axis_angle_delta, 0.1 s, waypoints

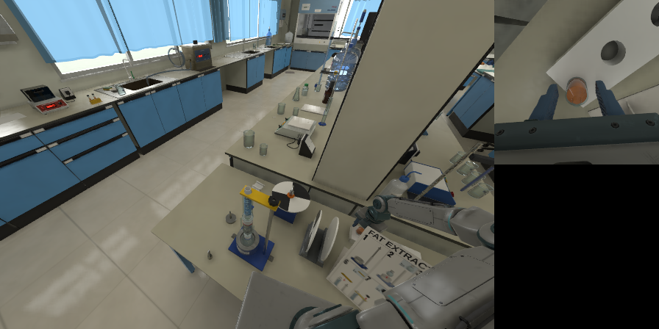R 545 -215 66, 1 0 -100, -73 -68 0, 54. Base. Camera 2 178 844, 70 25 -67, 34 -94 0

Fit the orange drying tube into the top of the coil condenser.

position: 0.0 0.0 0.0; gripper: 0.0
base: 0.0 0.0 0.0
